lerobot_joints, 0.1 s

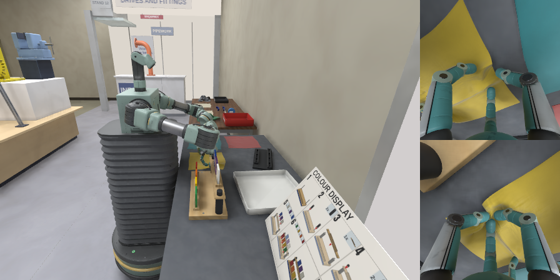R joints 79 28 -98 114 -135 98 120, 415 -91 11, 1 0 -100, -46 89 0, 7, tips 0 -10 142, 14 9 141, -6 5 141. L joints 67 29 -83 117 -150 117 135, 402 90 16, 1 0 -100, 4 100 0, 45, tips 0 20 146, 32 -18 146, -31 -15 147. Torso joints 341. Base. Camera 314 -1198 617, 8 93 -37, 100 -8 1
{"right_j1.pos": 78.9, "right_j2.pos": 28.2, "right_j3.pos": -98.2, "right_j4.pos": 114.2, "right_j5.pos": -135.2, "right_j6.pos": 98.3, "right_j7.pos": 120.2, "right_grip.pos": 5, "right_thumb_x.pos": 0.0, "right_thumb_y.pos": -9.9, "right_thumb_z.pos": 142.3, "right_index_x.pos": 13.9, "right_index_y.pos": 8.5, "right_index_z.pos": 141.5, "right_middle_x.pos": -6.2, "right_middle_y.pos": 5.3, "right_middle_z.pos": 141.1, "left_j1.pos": 66.8, "left_j2.pos": 28.7, "left_j3.pos": -82.5, "left_j4.pos": 117.3, "left_j5.pos": -150.0, "left_j6.pos": 117.3, "left_j7.pos": 134.6, "left_grip.pos": 31, "left_thumb_x.pos": 0.0, "left_thumb_y.pos": 20.4, "left_thumb_z.pos": 146.2, "left_index_x.pos": 32.0, "left_index_y.pos": -17.6, "left_index_z.pos": 146.4, "left_middle_x.pos": -30.7, "left_middle_y.pos": -14.9, "left_middle_z.pos": 147.0, "t1.pos": 340.8, "forward.pos": 0.0, "left.pos": 0.0, "turn_left.pos": 0.0}

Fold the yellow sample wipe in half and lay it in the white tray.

{"right_j1.pos": 78.4, "right_j2.pos": 28.2, "right_j3.pos": -98.3, "right_j4.pos": 113.9, "right_j5.pos": -135.3, "right_j6.pos": 97.9, "right_j7.pos": 120.1, "right_grip.pos": 9, "right_thumb_x.pos": 0.0, "right_thumb_y.pos": -11.4, "right_thumb_z.pos": 144.3, "right_index_x.pos": 19.0, "right_index_y.pos": 10.5, "right_index_z.pos": 144.5, "right_middle_x.pos": -10.3, "right_middle_y.pos": 6.3, "right_middle_z.pos": 144.2, "left_j1.pos": 66.5, "left_j2.pos": 28.2, "left_j3.pos": -82.9, "left_j4.pos": 116.7, "left_j5.pos": -150.0, "left_j6.pos": 117.3, "left_j7.pos": 134.6, "left_grip.pos": 4, "left_thumb_x.pos": 0.0, "left_thumb_y.pos": 4.4, "left_thumb_z.pos": 139.0, "left_index_x.pos": 9.9, "left_index_y.pos": -6.4, "left_index_z.pos": 138.7, "left_middle_x.pos": -9.0, "left_middle_y.pos": -5.3, "left_middle_z.pos": 138.3, "t1.pos": 340.5, "forward.pos": 0.1, "left.pos": 0.1, "turn_left.pos": 0.0}
